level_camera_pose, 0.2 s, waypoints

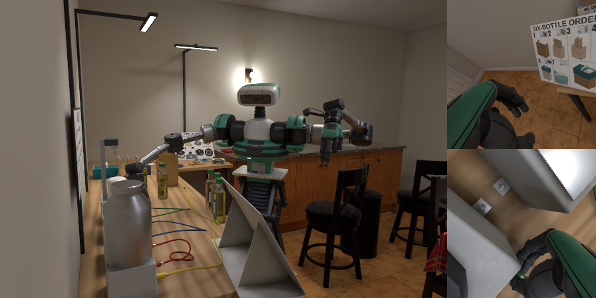R -357 496 1262, 45 69 -56, -25 70 67, 10, tips 16 33 124, 23 60 125, 6 56 125, -10 43 56, -22 42 51. L 384 192 1083, -1 100 0, 36 1 93, 31, tips 15 -24 124, 24 -70 126, 6 -70 126, -10 -40 66, -21 -39 60. Base. Camera 547, 0 15 99, 100 -1 0
R411624565545569444475570567010t500500500i500500500m500500500r500500500l500500500 L596548521499600500536501593031t500500500i500500500m500500500r500500500l500500500 B500500500

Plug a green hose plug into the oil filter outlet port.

R409624565544569443475570566000t502519493i498490496m500490495r500499500
